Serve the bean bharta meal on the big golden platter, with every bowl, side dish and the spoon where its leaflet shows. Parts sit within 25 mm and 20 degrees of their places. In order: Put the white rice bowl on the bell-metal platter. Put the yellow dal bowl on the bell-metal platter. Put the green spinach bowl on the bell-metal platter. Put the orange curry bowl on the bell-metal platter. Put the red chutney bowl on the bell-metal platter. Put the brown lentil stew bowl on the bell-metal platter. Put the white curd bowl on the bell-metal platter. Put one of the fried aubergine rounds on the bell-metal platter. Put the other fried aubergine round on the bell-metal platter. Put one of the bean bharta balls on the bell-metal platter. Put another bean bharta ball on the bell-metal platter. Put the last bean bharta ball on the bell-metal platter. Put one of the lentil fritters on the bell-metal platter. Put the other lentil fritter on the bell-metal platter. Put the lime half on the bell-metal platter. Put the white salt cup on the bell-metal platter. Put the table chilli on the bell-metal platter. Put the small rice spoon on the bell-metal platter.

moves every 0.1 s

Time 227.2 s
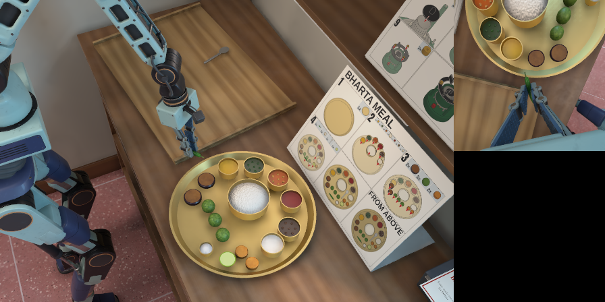C552 R473773464513599492447500415011e416629477

R502500455500519500500
R502499455499519500500
R502499456499519500500
R502500456499519500500
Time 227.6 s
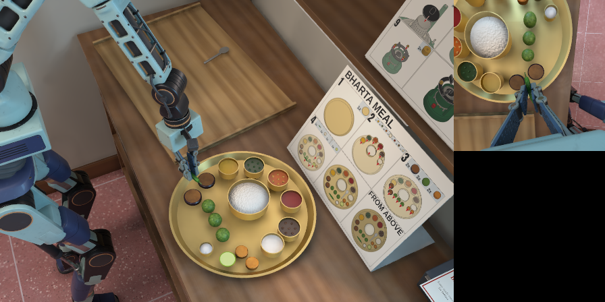C552 R474772444510599488425500434011e419631471

R501501456500519500500
R502501456500518500500
R502503451500515500500
R502507450499511500500
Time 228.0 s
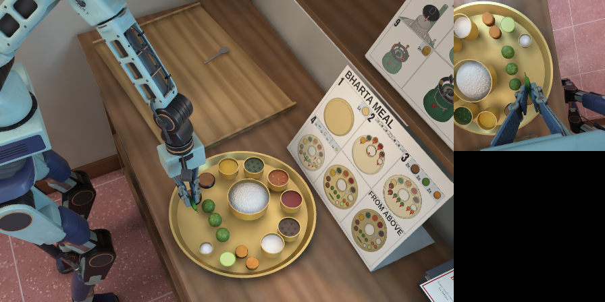C552 R475773427507599487412500453011e422635463

R501513459499507500500
R501519474
R501521488500500500500
R501518496
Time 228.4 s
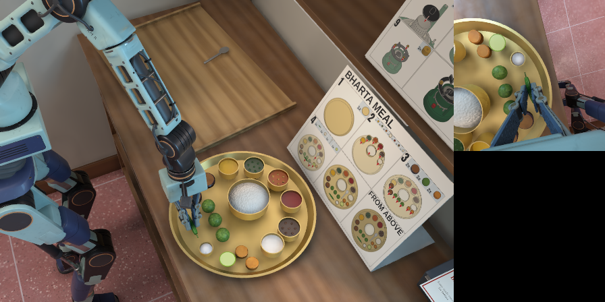C552 R475780414506599486409499458011e427641455

R500513500
R500507501500500499500
hold
hold
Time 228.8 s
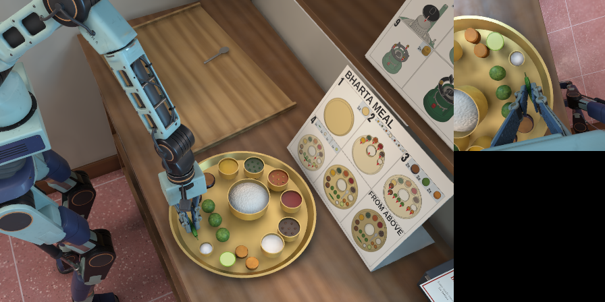C552 R475783414507599486409500458011e429643454

R501501500500500500500
hold
hold
hold
R500500500
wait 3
R500500500500500500511
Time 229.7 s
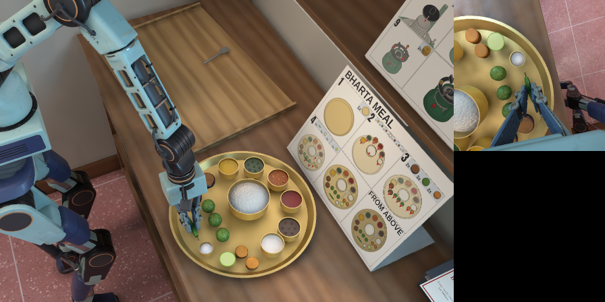C552 R475783414507599486409500458011e429643454

hold
hold
hold
hold
hold
